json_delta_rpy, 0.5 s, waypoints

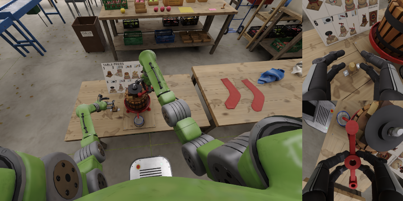R 580 -43 306, -1 -1 -100, 87 49 -1, 15, tips 19 -15 147, 18 16 147, -18 16 146, -18 -16 146. L 613 276 143, 65 -38 -66, -50 -86 0, 38, tips 18 27 146, 18 -27 147, -18 -26 146, -18 27 147. Base. Camera 104 -6 912, 53 -6 -84, -11 -99 0

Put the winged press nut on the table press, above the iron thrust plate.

{"right": {"position": {"x": 37.6, "y": 92.4, "z": 53.8}, "rotation": {"roll": 0.1, "pitch": -0.3, "yaw": 6.8}, "grip": 0.00, "thumb": {"thumb_x": -1.4, "thumb_y": 19.2, "thumb_z": -9.1}, "index": {"index_x": 2.0, "index_y": -27.0, "index_z": -13.0}, "middle": {"middle_x": 2.0, "middle_y": -24.0, "middle_z": -11.0}, "ring": {"ring_x": 2.0, "ring_y": 22.0, "ring_z": -10.0}}, "left": {"position": {"x": 0.1, "y": 0.4, "z": 0.5}, "rotation": {"roll": 0.0, "pitch": -0.1, "yaw": -0.1}, "thumb": {"thumb_x": 0.0, "thumb_y": 0.2, "thumb_z": -0.1}, "index": {"index_x": 0.0, "index_y": -0.3, "index_z": 0.1}, "middle": {"middle_x": 0.0, "middle_y": -0.3, "middle_z": 0.1}, "ring": {"ring_x": 0.0, "ring_y": 0.3, "ring_z": 0.1}}, "base": {"forward": -0.2, "left": 0.0, "turn_left": 0.0}}
